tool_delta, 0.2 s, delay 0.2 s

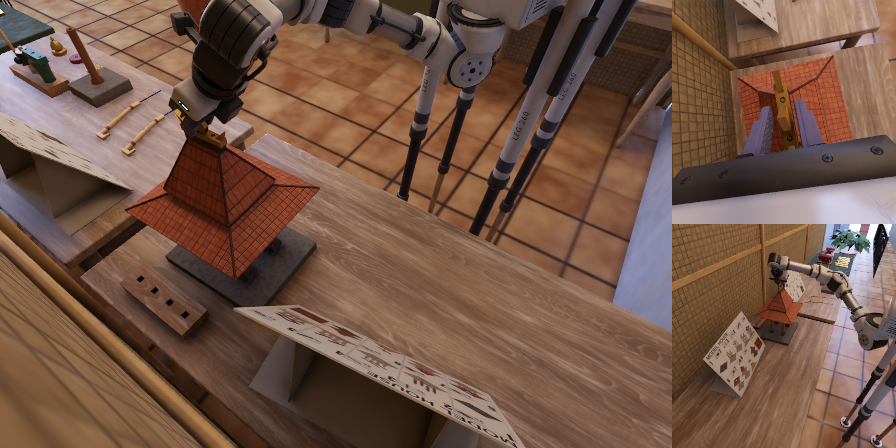R -226 388 522, -49 81 31, 53 0 85, 28. Base. Camera 776, 0 78 62, 100 0 0

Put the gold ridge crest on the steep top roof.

R500500471500500500500 B500500500
